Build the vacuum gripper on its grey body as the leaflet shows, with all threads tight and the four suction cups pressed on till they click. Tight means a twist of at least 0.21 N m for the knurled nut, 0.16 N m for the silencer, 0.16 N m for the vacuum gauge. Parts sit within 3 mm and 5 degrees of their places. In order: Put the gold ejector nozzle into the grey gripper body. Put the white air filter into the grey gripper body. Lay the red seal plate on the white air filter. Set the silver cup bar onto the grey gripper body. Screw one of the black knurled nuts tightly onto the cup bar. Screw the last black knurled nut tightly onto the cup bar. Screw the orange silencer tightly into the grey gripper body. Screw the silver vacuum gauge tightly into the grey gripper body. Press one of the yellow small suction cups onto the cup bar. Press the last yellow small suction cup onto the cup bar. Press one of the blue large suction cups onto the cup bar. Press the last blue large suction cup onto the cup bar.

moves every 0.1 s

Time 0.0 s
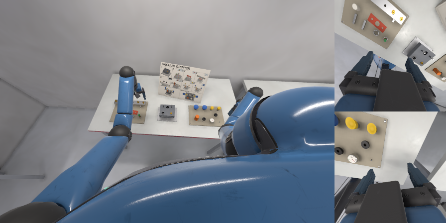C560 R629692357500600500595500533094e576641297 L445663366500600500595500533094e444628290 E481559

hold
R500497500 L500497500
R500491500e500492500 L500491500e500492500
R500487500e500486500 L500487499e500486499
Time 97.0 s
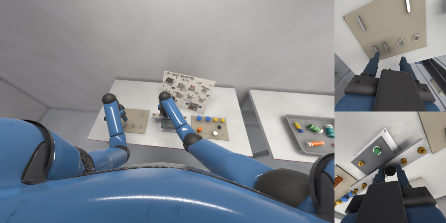C560 R494700356500600500414500552036e529639284 L413694347500600500581500441059e437652272 E506559

R500500500500449500500
R500500500500448500500
R500500499500460500500
R500499499500481500500
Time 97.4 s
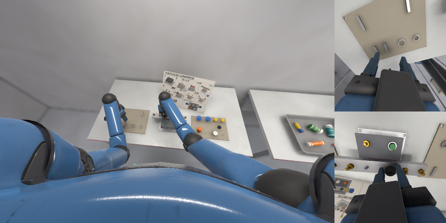C560 R494700355500600500402500480036e529639284 L413694347500600500581500441059e437652272 E506559

hold
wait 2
R500500500500500500464
hold
hold
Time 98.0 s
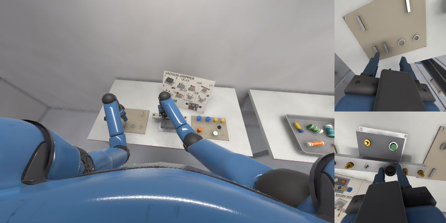C560 R494700355500600500402500479029e529639284 L413694347500600500581500441059e437652272 E506559

hold
hold
hold
R500500500500512500500
R500500500500533500500
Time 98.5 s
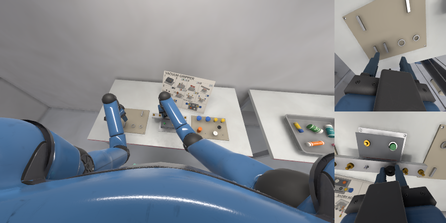C560 R494700355500600500402500481028e529639284 L413694347500600500581500441059e437652272 E506559

R500500500500547500500
R500500500500551500500
R500500500500551500500
R500500500500551500500
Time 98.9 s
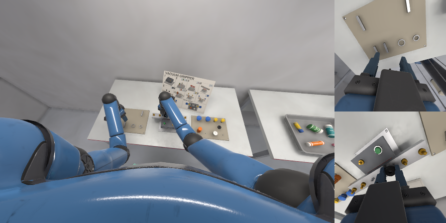C560 R494700355500600500417500556028e529639284 L413694347500600500581500441059e437652272 E506559

R500500500500551500500
R500500500500552500500
R500500500500552500500
R500500500500551500500
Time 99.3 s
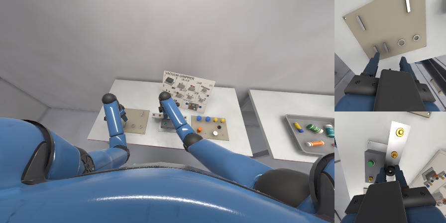C560 R494700355500600500481500598028e529639284 L413694347500600500581500441059e437652272 E506559

R500500500500551500500
R500500500500551500500
R500500500500551500500
R500500500500552500500
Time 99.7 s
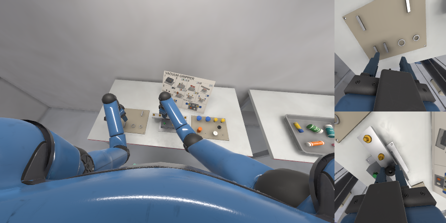C560 R494700355500600500555500583028e530639284 L413694347500600500581500441059e437652272 E506559

R500500500500552500500
R500500501500551500500
R500500501500551500500
R500500501500552500500
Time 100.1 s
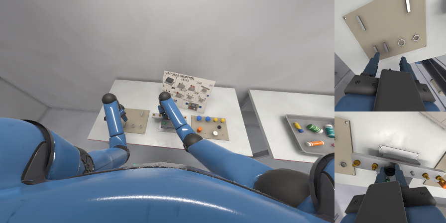C560 R494700356500600500598500520028e529639284 L413694347500600500581500441059e437652273 E506559

R500500501500551500500
R500500501500551500500
R500500501500552500500
R500500501500552500500
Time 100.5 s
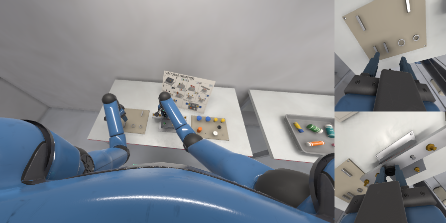C560 R494700356500600500583500445028e529639284 L413694347500600500581500441059e437652272 E506559

R500500501500551500500
R500500500500551500500
R500500500500551500500
R500500500500552500500
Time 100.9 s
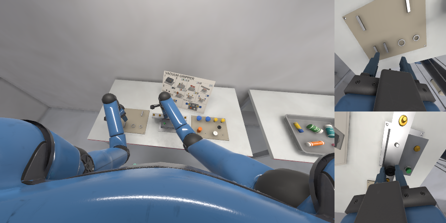C560 R494700355500600500521500402028e529639284 L413694347500600500581500441059e437652272 E506559

R500500500500551500500
R500500500500551500500
R500500500500552500500
R500500500500551500500
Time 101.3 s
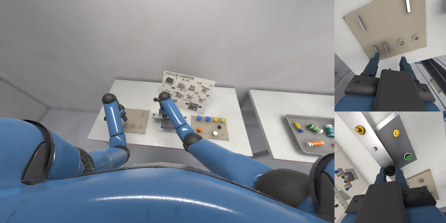C560 R494700355500600500445500416028e529639284 L413694347500600500581500441059e437652272 E506559

R500500500500539500500
R500500500500519500500
R500500500500505500500
hold
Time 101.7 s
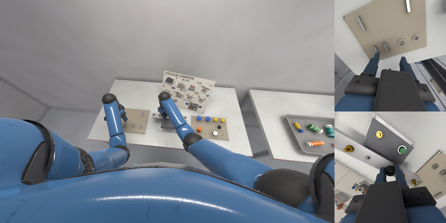C560 R494700355500600500419500441028e529639284 L413694347500600500581500441059e437652272 E506559

hold
R500500500500500500510
R500500500500500500508
hold
hold
